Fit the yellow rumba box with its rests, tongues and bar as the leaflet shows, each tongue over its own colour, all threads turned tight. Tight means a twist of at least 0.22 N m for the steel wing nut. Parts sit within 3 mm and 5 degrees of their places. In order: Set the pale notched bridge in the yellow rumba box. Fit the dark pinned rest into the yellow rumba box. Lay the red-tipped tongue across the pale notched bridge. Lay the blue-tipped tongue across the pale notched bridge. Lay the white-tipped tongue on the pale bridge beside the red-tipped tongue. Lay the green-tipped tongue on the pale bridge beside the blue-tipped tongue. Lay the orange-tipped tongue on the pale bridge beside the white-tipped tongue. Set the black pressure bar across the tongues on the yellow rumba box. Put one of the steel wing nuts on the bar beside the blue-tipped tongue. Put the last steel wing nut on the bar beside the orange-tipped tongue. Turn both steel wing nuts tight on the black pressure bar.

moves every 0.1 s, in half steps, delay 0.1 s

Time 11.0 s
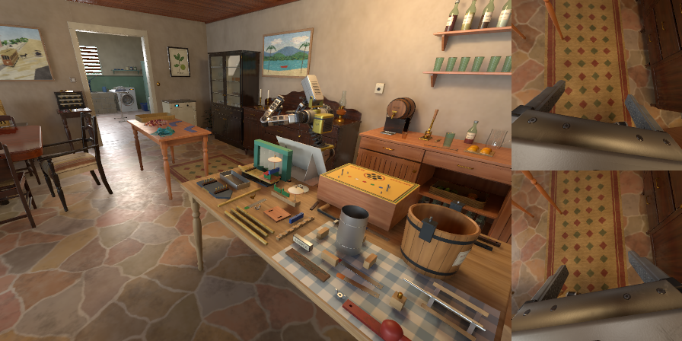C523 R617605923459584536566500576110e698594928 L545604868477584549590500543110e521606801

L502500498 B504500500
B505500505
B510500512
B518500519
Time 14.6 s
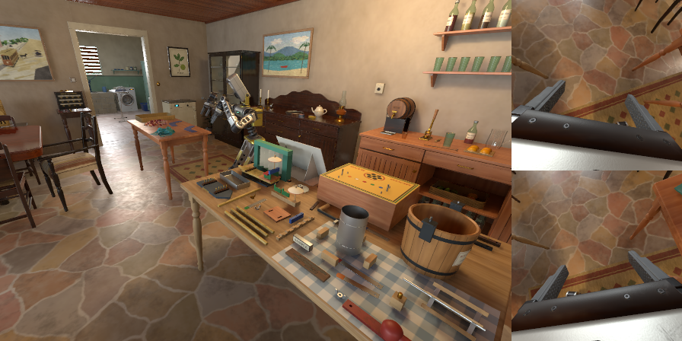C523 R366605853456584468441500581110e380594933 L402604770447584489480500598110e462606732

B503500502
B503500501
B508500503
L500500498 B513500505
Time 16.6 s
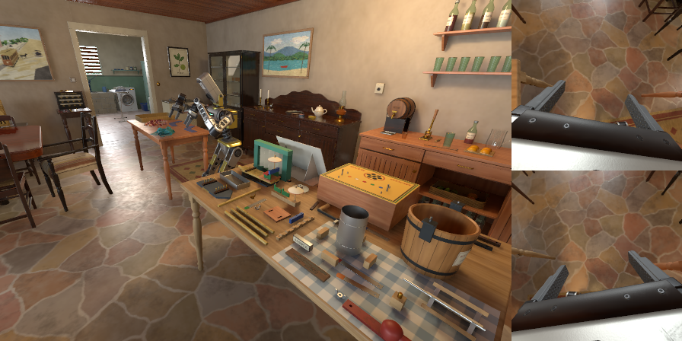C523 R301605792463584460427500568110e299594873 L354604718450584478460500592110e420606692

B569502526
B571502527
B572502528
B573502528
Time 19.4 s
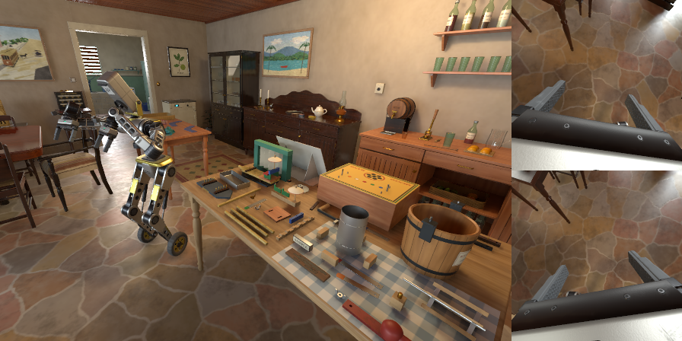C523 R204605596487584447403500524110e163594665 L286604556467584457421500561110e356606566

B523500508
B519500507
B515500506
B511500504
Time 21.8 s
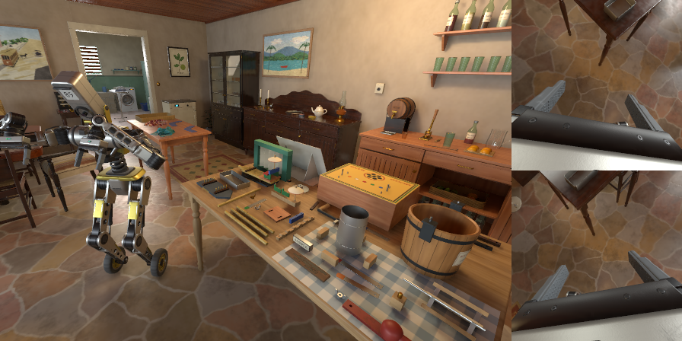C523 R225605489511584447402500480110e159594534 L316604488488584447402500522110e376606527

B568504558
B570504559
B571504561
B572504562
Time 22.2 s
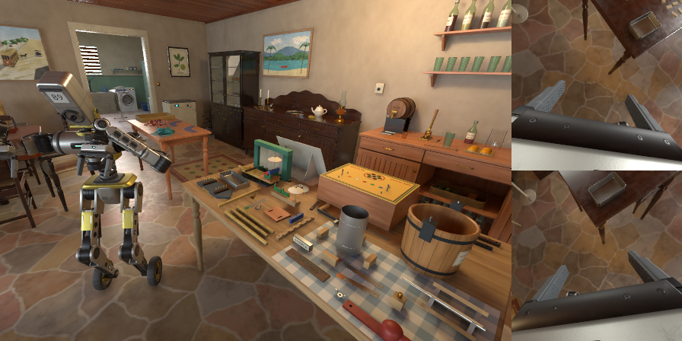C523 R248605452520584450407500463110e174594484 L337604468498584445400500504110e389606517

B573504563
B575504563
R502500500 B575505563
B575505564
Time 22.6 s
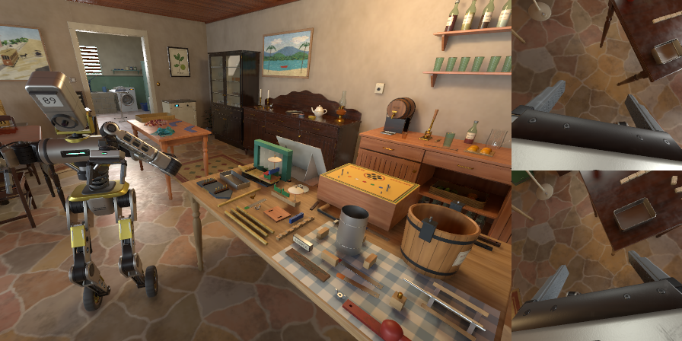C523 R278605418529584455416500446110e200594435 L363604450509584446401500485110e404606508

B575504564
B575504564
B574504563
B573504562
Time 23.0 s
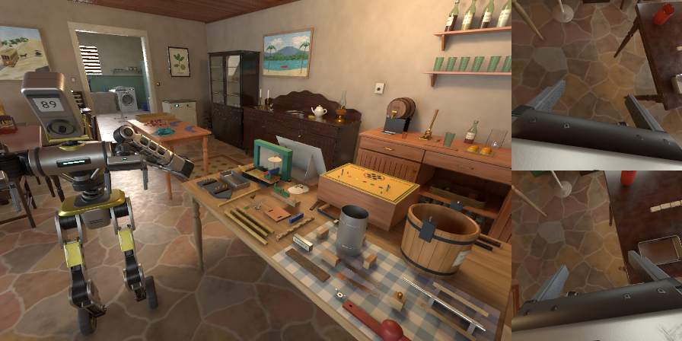C523 R315605390538584461428500431110e235594392 L392604438519584449406500466110e421606503

B571504561
B570504559
B569504558
B567504557
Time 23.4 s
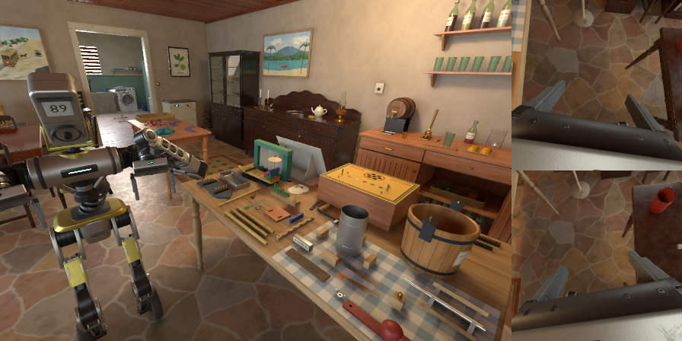C523 R354605371544584468442500419110e275594358 L421604432528584453414500449110e438606501

B564503555
B562503553
B559503550
B556503548
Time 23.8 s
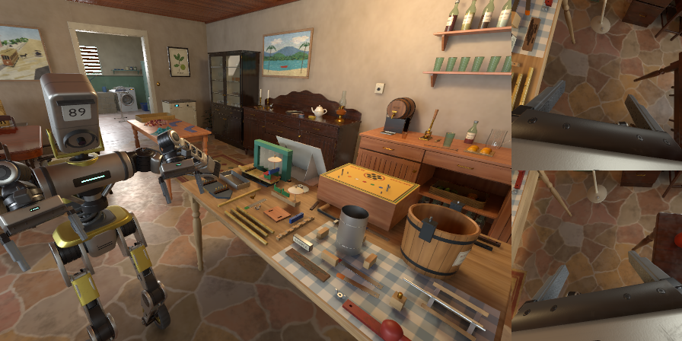C523 R391605360549584476456500410110e315594334 L447604431535584458423500436110e453606502

B553502545
R498498500 B550501543
B547501539
B543502536
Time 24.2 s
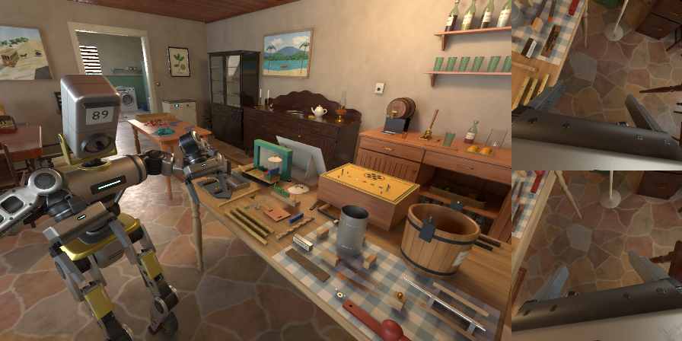C523 R422605355551584483468500405110e350594320 L469604433540584463432500426110e465606504

B539502533
B535501530
B531500527
B527500523
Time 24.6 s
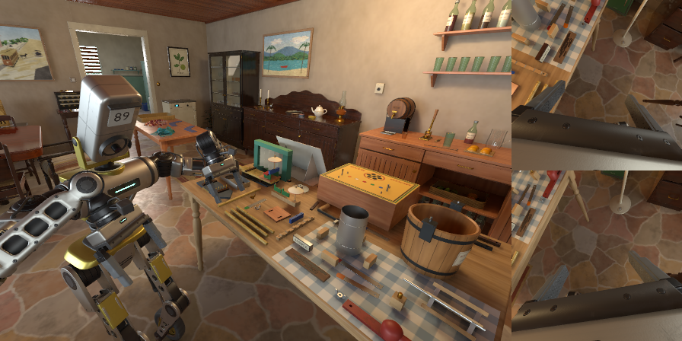C523 R444605355553584487477500403110e376594313 L483604437543584467439500420110e473606507

R498500500 B522500519
B518501515
L498500498 B513501511
B509500508
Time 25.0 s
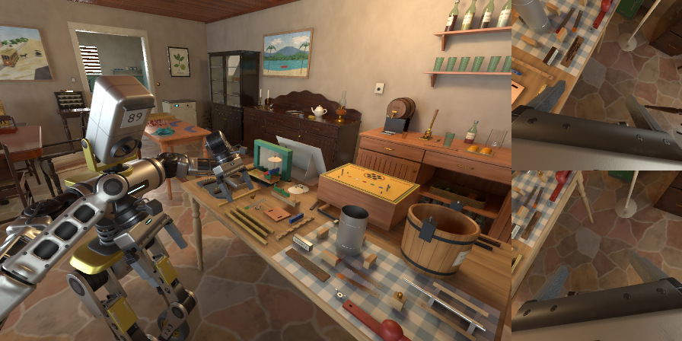C523 R456605355553584490482500402110e389594310 L491604439545584469443500418110e477606509

B505499504
hold
hold
hold
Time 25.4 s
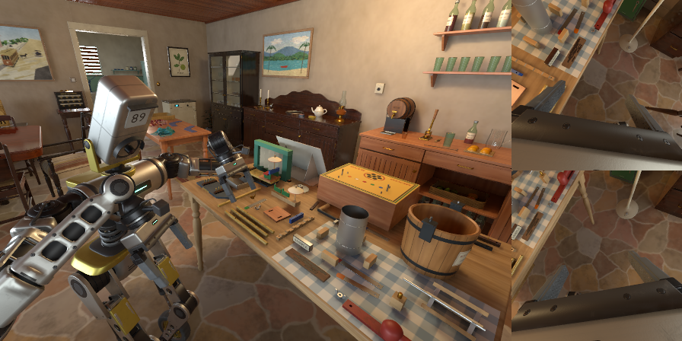C523 R457605355553584490482500402110e391594310 L492604439545584470444500417110e478606509

hold
L502502500500500500460
L507506507500494500460
L515514514500488500460e492496524
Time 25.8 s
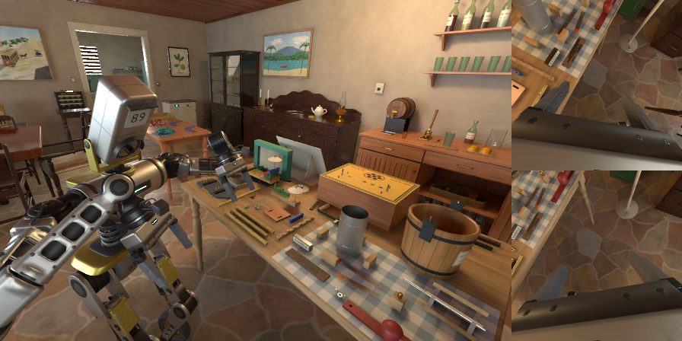C523 R457605355553584490482500402110e391594310 L492605440546584470445500416069e478607509

L527528524500480500462e483488544
L539540534500472500500e477484553
L546546540500466500500e475484553
L548548542500464500500e476484549
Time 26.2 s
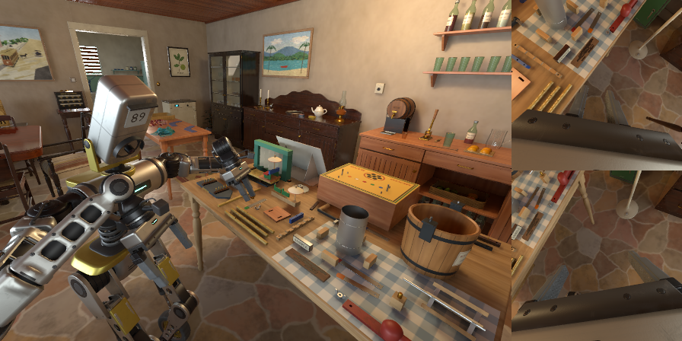C523 R457605355553584490482500402110e391594310 L500613446551584480463500407031e473604519

L549548544500464500500e478486538
L549548544500464500500
L547550544500464500500
L547550544500462500500
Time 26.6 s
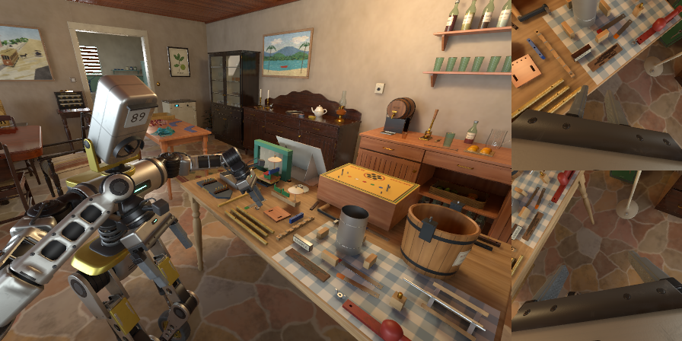C523 R457605355553584490482500402110e391594310 L511624456554584494489500401031e469603525

L546550542500462500500
L546550542500464498500
L547550544500464498500
L545548545500464500500
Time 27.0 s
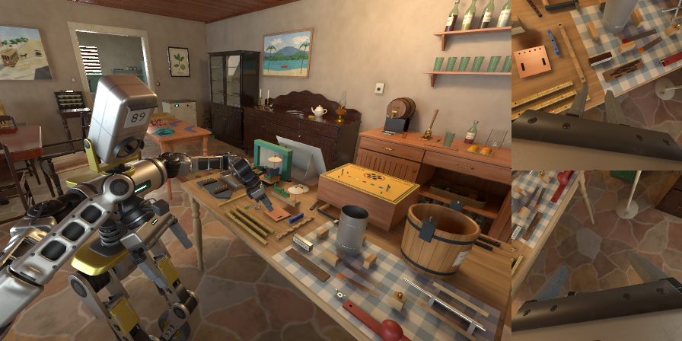C523 R457605355553584490482500402110e391594310 L521635466554584510518500402031e468607526

L544548543500464500500
L544550541500464500500
L544550541500464500500
L544548543500464500500
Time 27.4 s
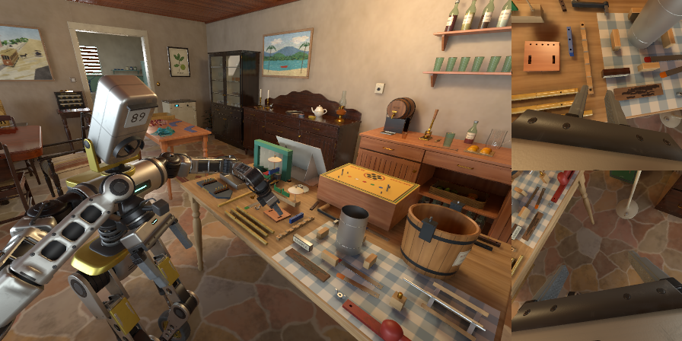C523 R457605355553584490482500402110e391594310 L531646475549584524544500410031e469611524

L542546541500466500500
L537542536502468498500
L527532526502476498500
L517520517500486500500
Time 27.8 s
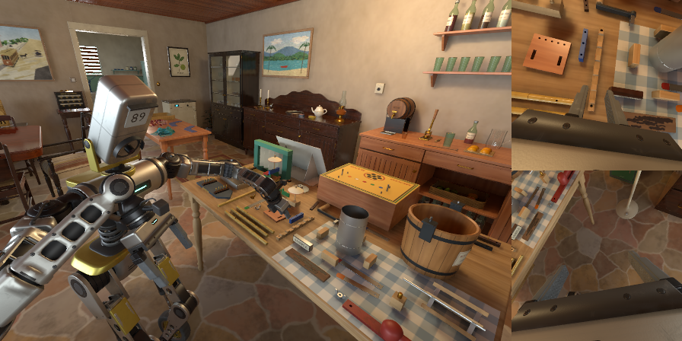C523 R457605355553584490482500402110e391594310 L539655483542584535563500423031e471614520

L510508508500494500500
hold
L500498500
hold
hold
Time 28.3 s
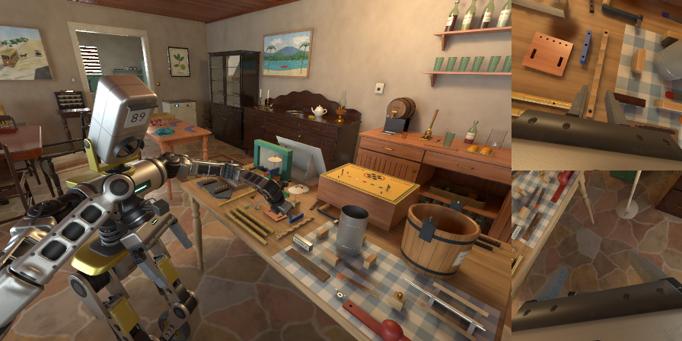C523 R457605355553584490482500402110e391594310 L540656484541584536565500424031e471614519

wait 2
L509508506
L519520517
L536536530
L550550540498500500500
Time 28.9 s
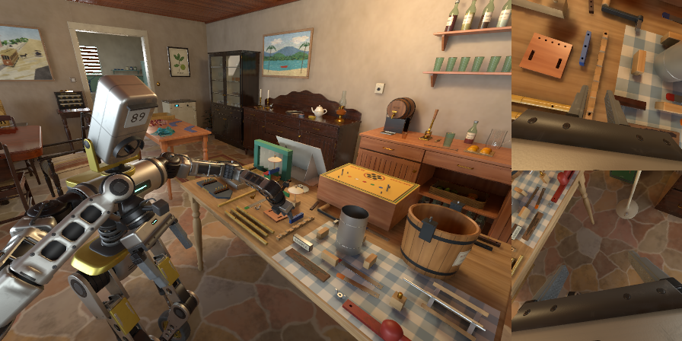C523 R457605355553584490482500402110e391594310 L543659486541584536565500424031e471615519

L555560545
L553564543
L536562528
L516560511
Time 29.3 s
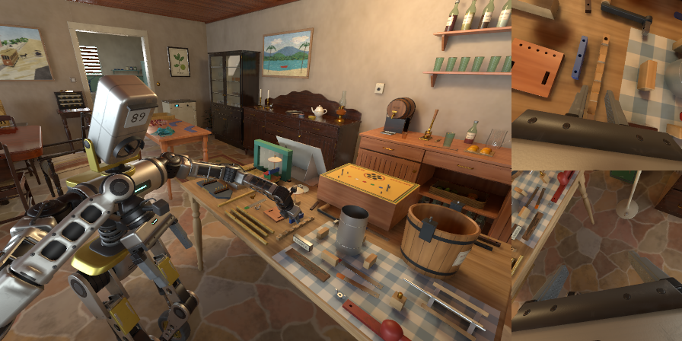C523 R457605355553584490482500402110e391594310 L554671495541584535566500425031e472619515

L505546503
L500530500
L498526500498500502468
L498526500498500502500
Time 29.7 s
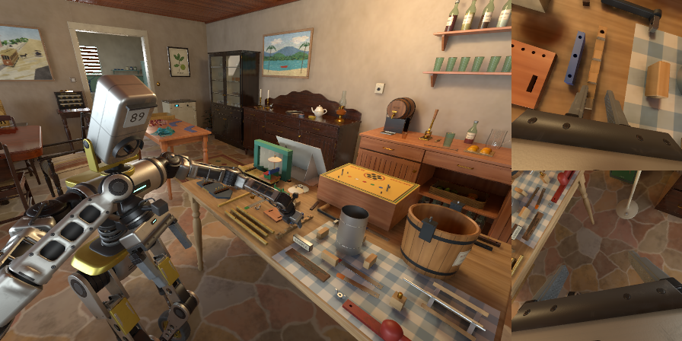C523 R457605355554584490482500402110e391594310 L556677496542583536566499425032e472620513

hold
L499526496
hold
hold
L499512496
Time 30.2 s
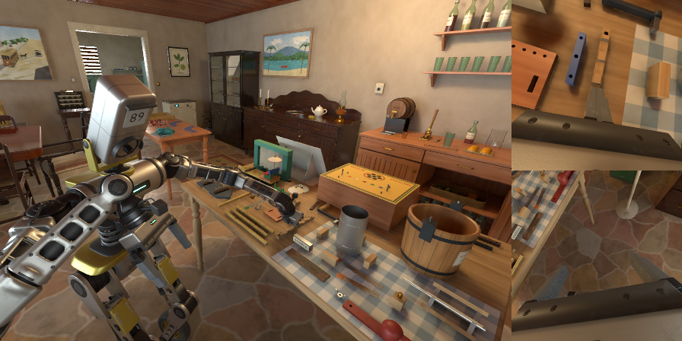C523 R457605355554584490482500402110e391594310 L555677497542583536566499425000e472620513

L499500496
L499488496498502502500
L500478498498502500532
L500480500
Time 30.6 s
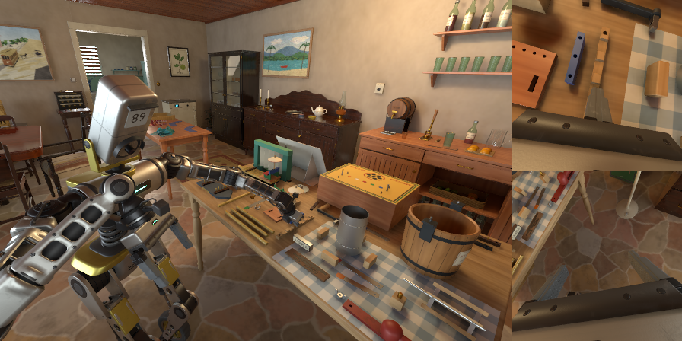C523 R457605355553584490482500402110e391594310 L555675496541584535565500424002e472619514

hold
hold
hold
L500506500
L500514500
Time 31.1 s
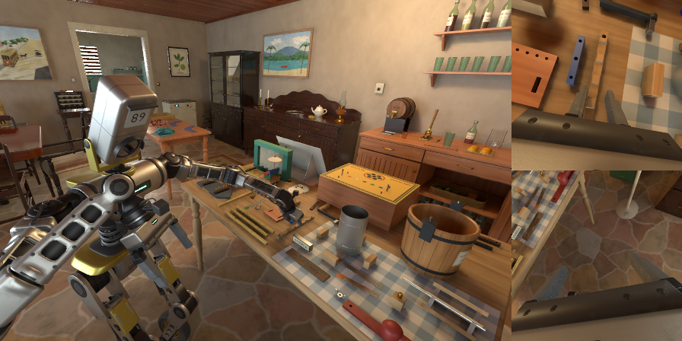C523 R457605355553584490482500402110e391594310 L555674496542584535565499424032e472619515

L500522500
L500524500
L500522500
L500518500
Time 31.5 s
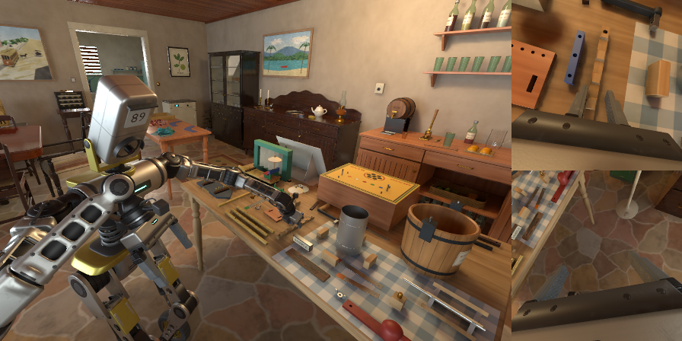C523 R457605355553584490482500402110e391594310 L555678496541584535565499424032e471621514

L500512500
L500504500
hold
L500498500500500500468
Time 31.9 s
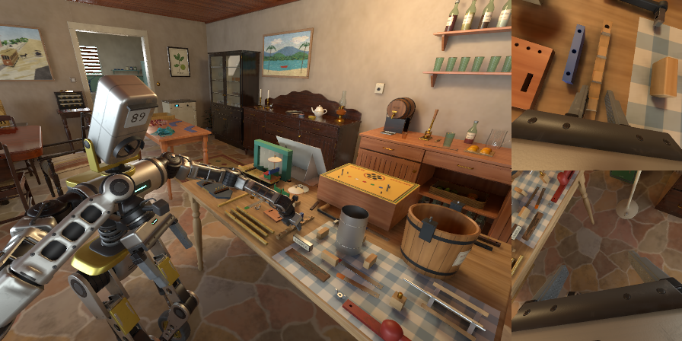C523 R457605355553584490482500402110e391594310 L555680496541584535565499424032e471621513

hold
hold
L500500500
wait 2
L500486500
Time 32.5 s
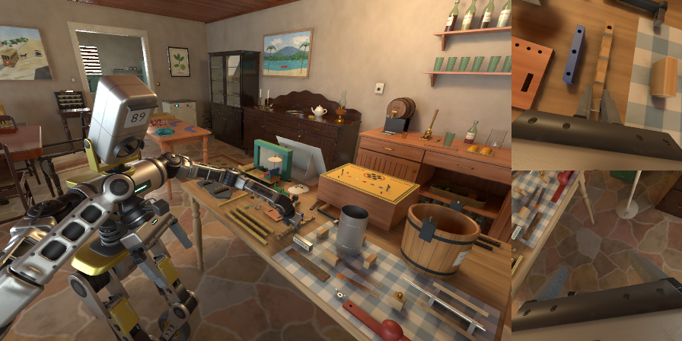C523 R457605355553584490482500402110e391594310 L555680496541584535565500424017e471621513

L498468498
L493442493500504500500
L483426485500510500500
L466424468500522500500
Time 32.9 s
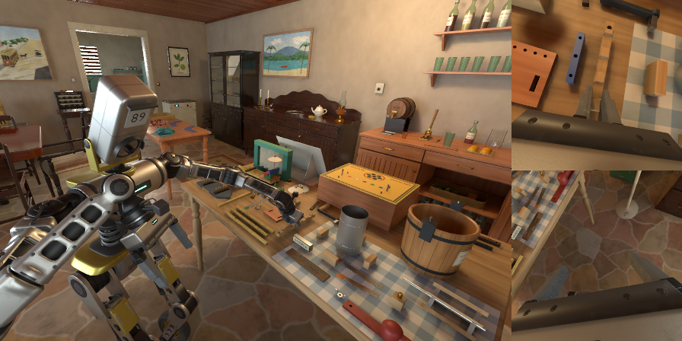C523 R458605355553584490482500402110e391594310 L554671495542584534563499423017e471617517

L449430452500530500500
L441436446500534502500
L441438444500536502500e486472533
L441440444500536500500e487474529
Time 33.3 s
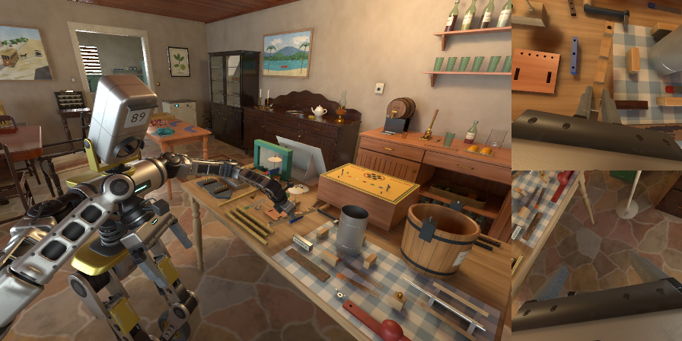C523 R457605355553584490482500402110e391594310 L543656485549584524544500410017e467612526

L441440444500536500500e490476522
L441438444500536502500
L441438442500536502500
L441438442500538500500
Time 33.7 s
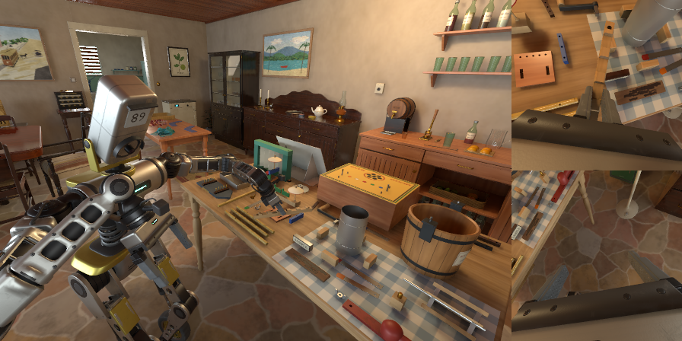C523 R457605355553584490482500402110e391594310 L530642473553584510519500402017e466607530

L439438442500538500500
L439438444498536500500
L439438442498536500500
L439438442500536500500
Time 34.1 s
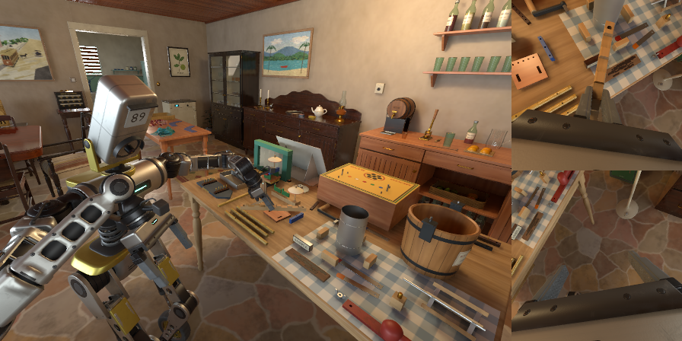C523 R457605355553584490482500402110e391594310 L517629461555584495491500400017e467604529

L439438442500536500500
L439438444500536502500
L439438444500536502500
L441442446500534500500
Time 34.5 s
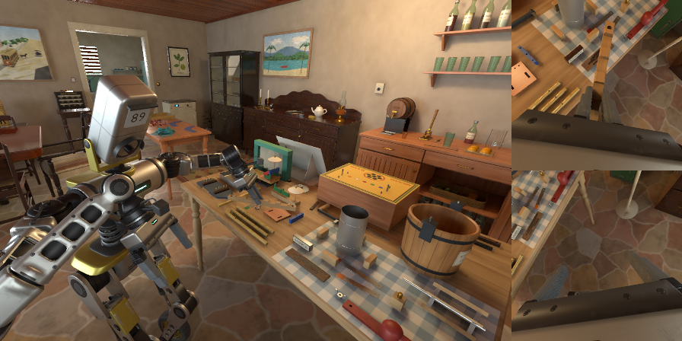C523 R457605355553584490482500402110e391594310 L503615448551584480464500407017e472600523

L444448451500530500500e523474467
L459460465500524500500e513468481
Re502498500 L476474478500516500500e505470493
L490488490e500480500
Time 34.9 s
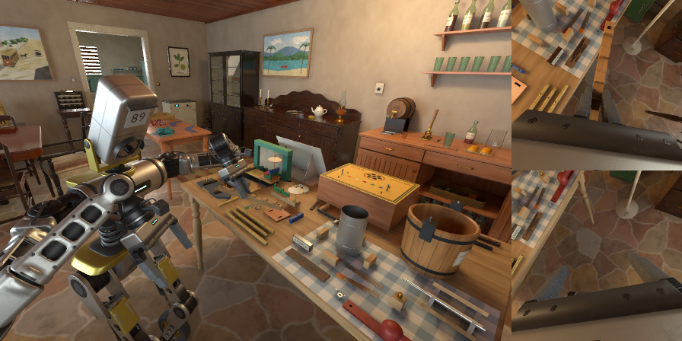C523 R457605355553584490482500402110e391594310 L493605439546584471446500416017e475594518

Le500496502
L500500500
hold
hold
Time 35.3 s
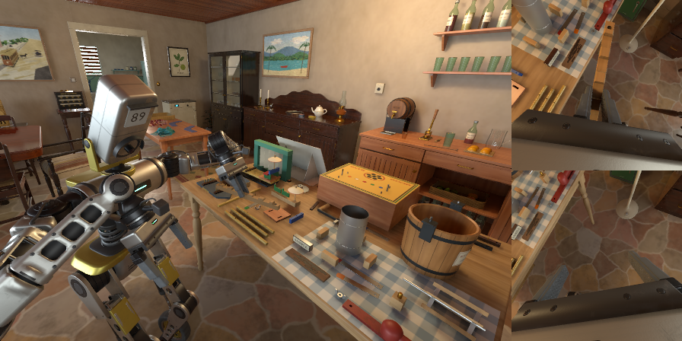C523 R457605355553584490482500402110e391594310 L492604438545584470445500417017e475593518

B504500506
B510500516
B518500528
B526501539
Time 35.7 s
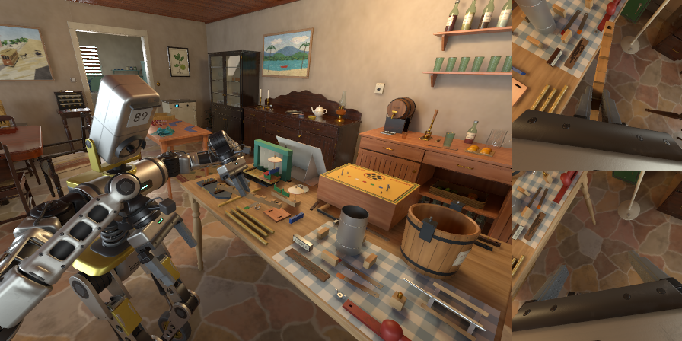C523 R465605357554584493487500401110e400594309 L495604442547584472448500414017e475593521

R502500502 L502500502 B533502549
B538502557
B543502564
L500500502 B547503570
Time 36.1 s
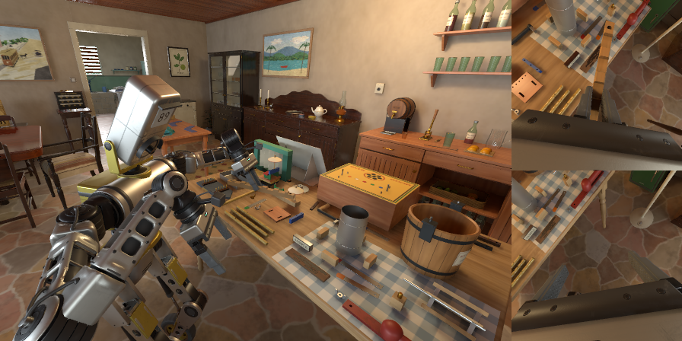C523 R492605369554584502503500400110e437594310 L508604457551584480464500407017e474593531

R502502502 B550504575
B551504578
R500500502 B551504578
B551503577
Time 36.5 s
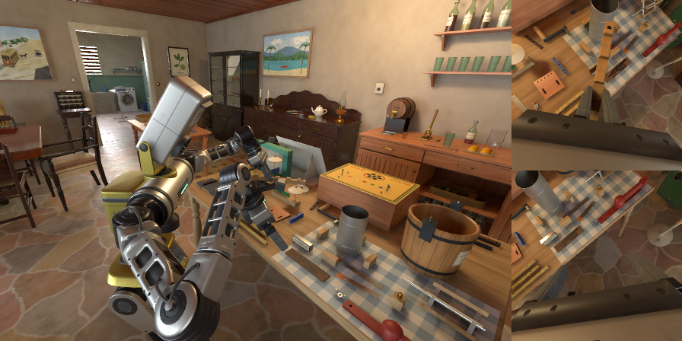C523 R526605392552584514527500404110e486594322 L521604482554584492486500401017e471593546

B549503574
B546503570
B542503564
B537502556
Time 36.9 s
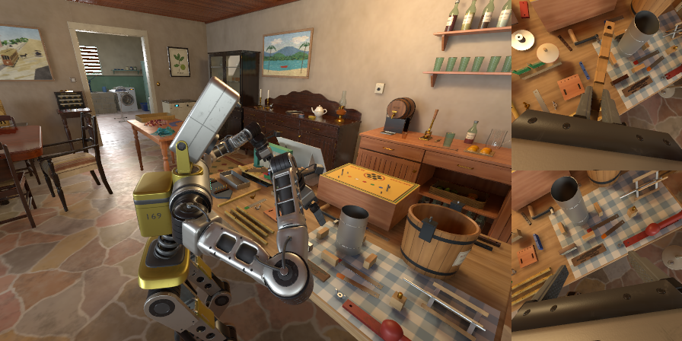C523 R552605419548584525546500411110e528594343 L528604506554584504507500400017e465593558

B531502547
B524501538
R498498498 B517500527
L499498496 B510500515
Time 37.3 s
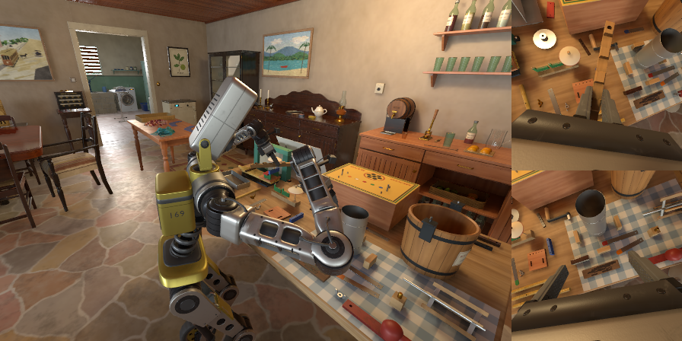C523 R563605437544584531557500418110e549594358 L529604520553584510519500402017e460593564

R499500494
hold
hold
hold
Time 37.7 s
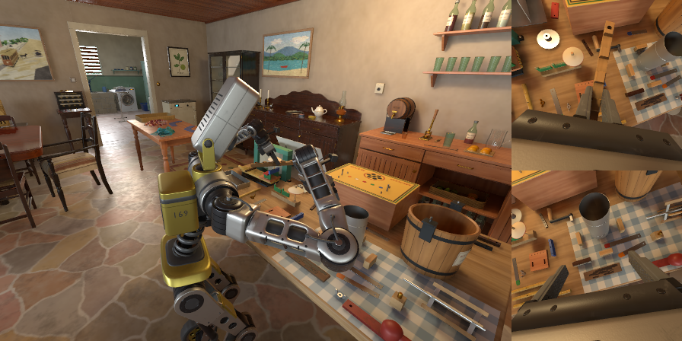C523 R564605437544584531557500418110e550594358 L529604521553584511520500402017e461593564

hold
R506506499500506500460
R513514496500512500460
R525526491500520500460
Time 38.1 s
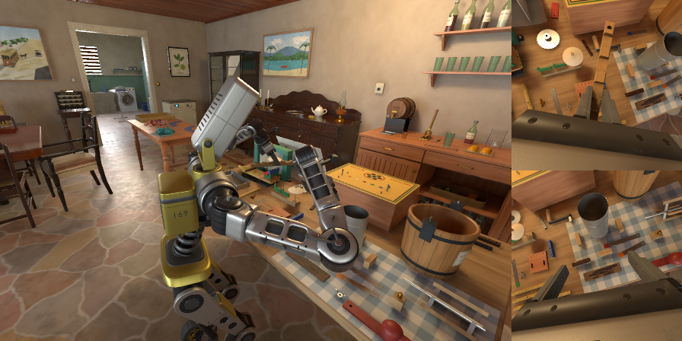C523 R565606437546584529554500416077e550595358 L529604521553584511520500402017e461593564

R535536490500528500460
R539542489500534500463
R541544489500538500500
R542546486498538502500e503508508
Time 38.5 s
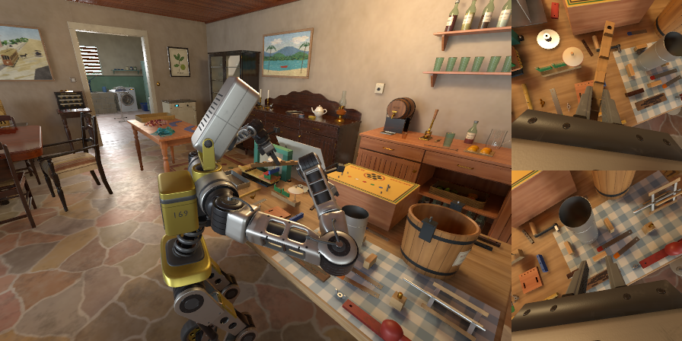C523 R574615435551584517532500405031e550598359 L529604521553584511520500402017e461593564

R542544484498536502500e502500502
R540542487500536500500e503502508
R540544487500538500500e505510515
R540546487500538500500
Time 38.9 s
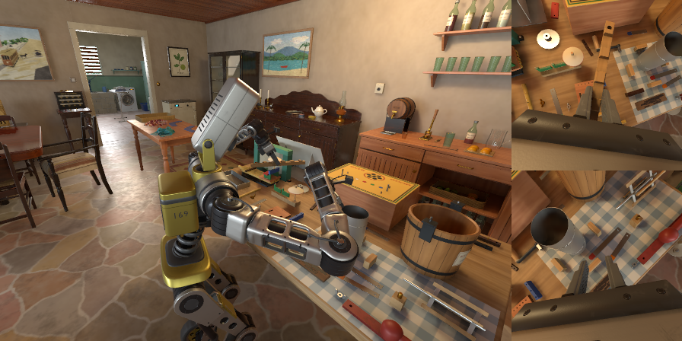C523 R583625432553585502504500400031e551599361 L529604521553584511520500402017e461593564

R540546487500536500500
R540544487500536500500
R538544487500536500500
R538544487500538500500
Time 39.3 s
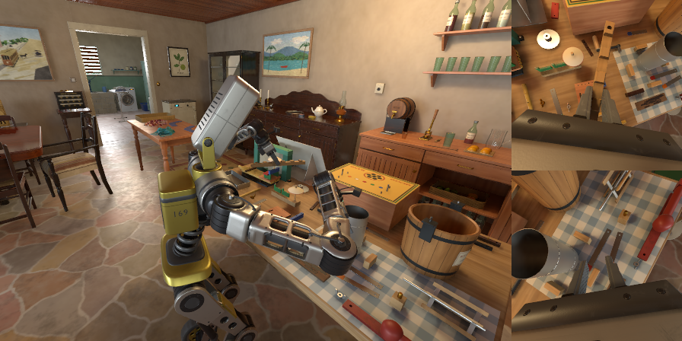C523 R592635429551585488476500403031e552603366 L529604521553584511520500402017e460592564

R538546487500538500500
R538544487500536500500
R536544487500536500500
R536544487500536500500
